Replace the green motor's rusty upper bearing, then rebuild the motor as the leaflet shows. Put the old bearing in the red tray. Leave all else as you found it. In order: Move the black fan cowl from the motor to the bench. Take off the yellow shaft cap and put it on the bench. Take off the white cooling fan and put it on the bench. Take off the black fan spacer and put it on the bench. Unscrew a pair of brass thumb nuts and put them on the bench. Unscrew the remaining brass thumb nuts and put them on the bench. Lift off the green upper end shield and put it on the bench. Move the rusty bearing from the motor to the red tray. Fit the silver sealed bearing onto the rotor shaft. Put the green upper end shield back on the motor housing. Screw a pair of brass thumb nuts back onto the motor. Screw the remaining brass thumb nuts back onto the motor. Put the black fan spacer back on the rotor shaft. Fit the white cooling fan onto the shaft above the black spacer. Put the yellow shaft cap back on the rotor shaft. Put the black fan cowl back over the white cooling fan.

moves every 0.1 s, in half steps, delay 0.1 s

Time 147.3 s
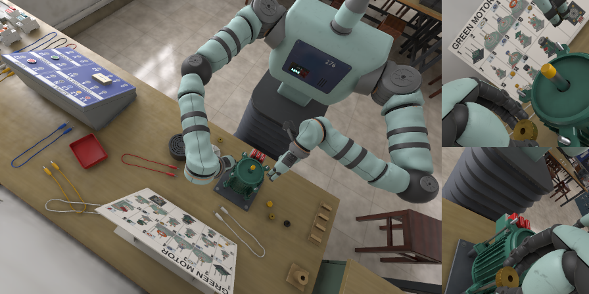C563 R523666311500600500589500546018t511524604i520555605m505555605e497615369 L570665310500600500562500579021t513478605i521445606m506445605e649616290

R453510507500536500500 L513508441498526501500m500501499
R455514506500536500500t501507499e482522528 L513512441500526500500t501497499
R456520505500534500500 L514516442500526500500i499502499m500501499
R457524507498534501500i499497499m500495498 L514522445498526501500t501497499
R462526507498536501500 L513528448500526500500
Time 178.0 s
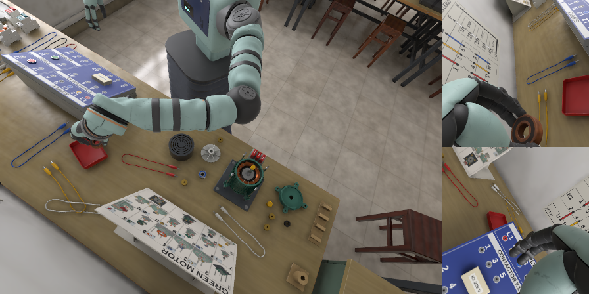C563 R406638440500600500484500401060t513503605i520575606m505576605e399591536 L433638316500600499599500489029t514482604i520440605m506441605e527599329

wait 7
R501506502e496514498 L501506502e495518499
R501522502e493532497 L501522502e495544496
R500538500e492546495 L500538500e494560494
R500548500e491552496 L500550500e493568492
R502546499e491548496 L500546500502500499500e496560493
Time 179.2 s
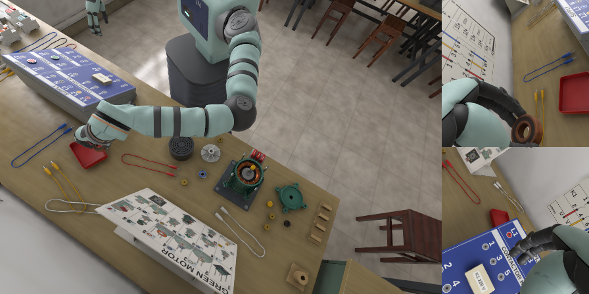C563 R405645440500600500484500401060t513503605i520575606m505576605e398597536 L433645316500600500599500489029t513482604i520440605m506440605e526607328

R503538501500500500500e491546496 L503538501e496552493
R502532503e493542497 L504530502e498546492
R502536503e492542498 L504534502e498550492
R504538502e491544496 L502536503e498554492
R501530502e492542498 L501528502498500501500e498550492
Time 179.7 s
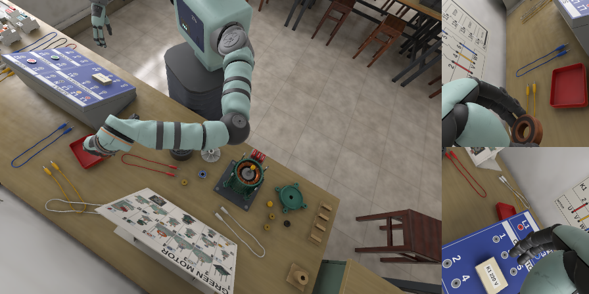C563 R405658440500600501484501401060t513503605i520575606m505576605e396610535 L433658316500600500599500489029t513482604i520440605m506440605e526622326

R501516502e495534499 L503514501e498538492
R504502502 L504500502e500518496
Le497506499
hold
hold
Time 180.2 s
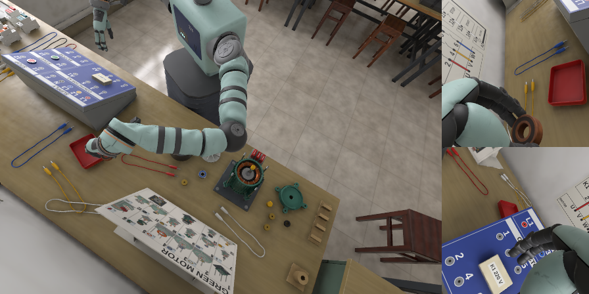C563 R406661440500600500484500401060t513503605i520575606m505576605e395616535 L433660316500600499599500489029t513482604i520440605m506440605e527630324

R501500502
L497498502
L489496509
L478496518
L464496526500502500500
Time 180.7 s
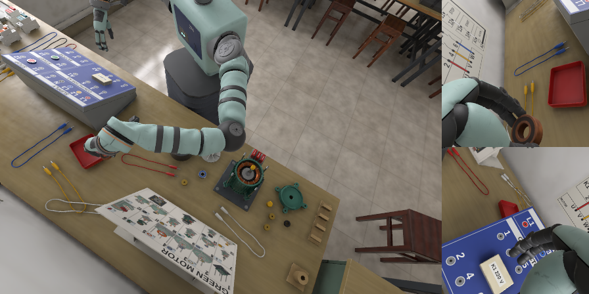C563 R406661440500600501484501401060t513503605i520575606m505576605e395616535 L431660317500600500599500489029t513482604i520440605m506441605e525630325

L452498533500504500500
L437504543
L427512549498504501500
L422522552499504503500
L423534551501504502500
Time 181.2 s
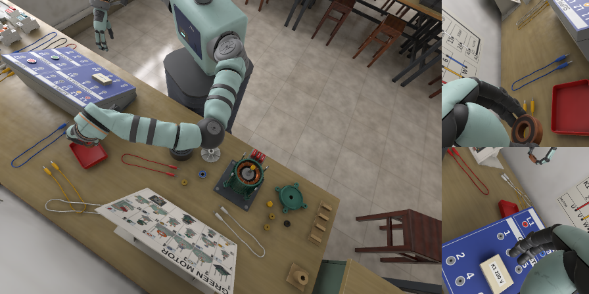C563 R406661440500600501484501401060t513503605i520575606m505576605e395616535 L414663328500600500599500485029t513482604i520440605m506440605e510632327

L428548548500504500500
L437564543498504501500
L447578537499504503500
L461586528499504503500
L473590521499504503500
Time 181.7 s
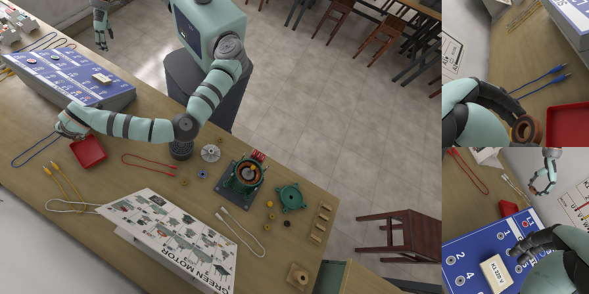C563 R405661440500600500484500401060t513503605i520575606m505576605e395616535 L396680339501600500598499482029t513482604i520440605m506440605e492641335

L483588515499504503500
L492576507498504501500
L499564503
L501548502501502502500
L503530501
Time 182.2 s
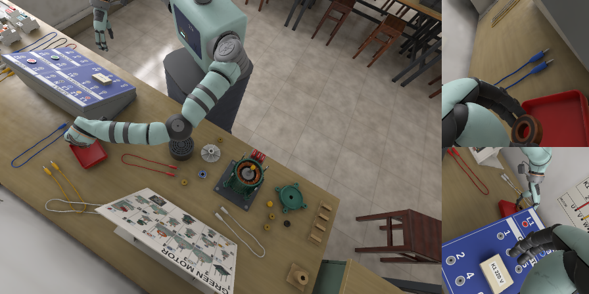C563 R405661440500600500484500401060t513503605i520575606m505576605e395616535 L392702342500600500598500478029t513482604i520440605m506440605e487653342

L503512501
hold
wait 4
L503496498
hold
hold
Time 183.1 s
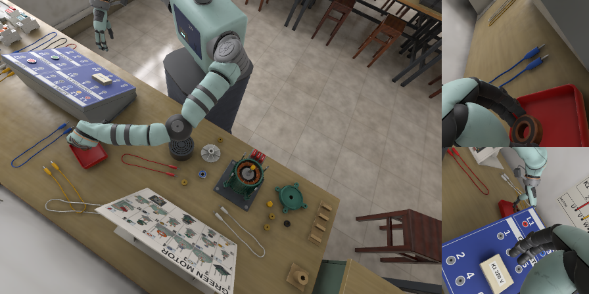C563 R405661440500600500484500401060t513503605i520575606m505576605e395616535 L392705342500600500597500478029t513482604i520440605m506440605e486655343

L503508501
L504520502
L504526500
L504526500
L503524501
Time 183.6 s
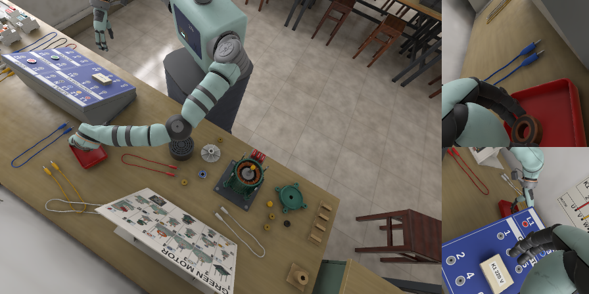C563 R405661440500600500484500401060t513503605i520575606m505576605e395616535 L392709342500600500597500478029t513482604i520440605m506440605e486657344

L503520501
L503512501
L501506502
hold
hold
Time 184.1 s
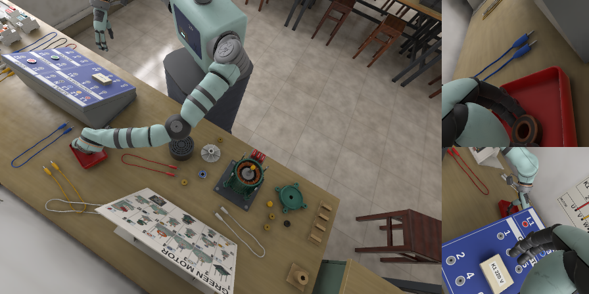C563 R405661440500600500484500401060t513503605i520575606m505576605e395616535 L392715342500600500597500478029t513482604i520440605m506440605e485659346

hold
R502492499500496500500t500494500i500507500m500506500 Lt499495499i500502499m500503499
R501484497498492501500t500492500i500509500m500509500 Lt499500500i500501500m500501500
R497482495498490501500 Lt500501500i500499500m500499500
R492486491500486500500 Lt500501500i500498500m500498500
